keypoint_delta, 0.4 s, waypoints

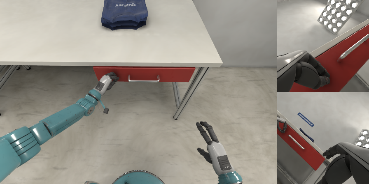R 246 539 142, -12 67 73, -11 -74 66, 96, tips 15 -12 123, 21 105 124, 4 106 125. L -122 562 466, 43 53 73, -27 85 -46, 0, tips 15 -41 124, 21 -51 126, 5 -47 123. Base. Head 0 56. Camera 1261, 0 83 56, 100 0 0

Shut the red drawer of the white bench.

R500501500t500500500i500500500m500500500 L499501510500499500500499500t501496499i499503499m500497501 B500500500 E500499
